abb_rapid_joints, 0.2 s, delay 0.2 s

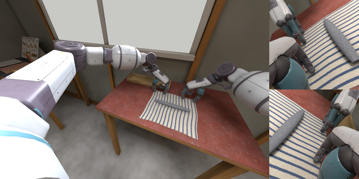R joints 113 21 -78 64 110 -73 -61, 853 34 871, 0 1 -100, -15 99 1, 30, tips 22 23 153, 22 92 155, 9 55 93. L joints -51 130 74 83 126 -54 -57, 811 234 870, 0 0 -100, -23 97 0, 29, tips 21 -23 153, 22 -92 154, 9 -55 93. Torso joints 349. Base. Camera 230 51 1314, 65 47 -60, 59 -81 0
T_ROB_R: MoveAbsJ [112.5,20.8,-78.4,64.1,109.9,-72.8,-60.6], vmax, fine, tool0;
T_ROB_R: g_MoveTo 29.8;
T_ROB_R: Set_thumb [22.0,23.3,153.4];
T_ROB_R: Set_index [21.6,92.3,154.9];
T_ROB_R: Set_middle [8.9,54.7,93.0];
T_ROB_L: MoveAbsJ [-51.4,130.2,73.6,83.4,126.2,-54.4,-57.1], vmax, fine, tool0;
T_ROB_L: g_MoveTo 29.4;
T_ROB_L: Set_thumb [21.2,-23.3,153.0];
T_ROB_L: Set_index [22.1,-91.7,154.2];
T_ROB_L: Set_middle [8.5,-54.5,93.1];
Set_torso [349.2];
Set_base [0.0,0.0,0.0];

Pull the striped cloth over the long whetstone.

T_ROB_R: MoveAbsJ [112.4,19.8,-78.2,62.3,110.3,-74.4,-62.8], vmax, fine, tool0;
T_ROB_R: g_MoveTo 28.9;
T_ROB_R: Set_thumb [21.7,23.9,153.4];
T_ROB_R: Set_index [21.4,92.2,154.8];
T_ROB_R: Set_middle [8.8,54.7,93.2];
T_ROB_L: MoveAbsJ [-52.1,130.6,73.5,82.6,126.6,-54.8,-58.0], vmax, fine, tool0;
T_ROB_L: g_MoveTo 29.3;
T_ROB_L: Set_thumb [21.5,-23.4,152.9];
T_ROB_L: Set_index [21.1,-92.7,155.2];
T_ROB_L: Set_middle [8.5,-54.1,93.1];
Set_base [0.0,-0.2,0.0];
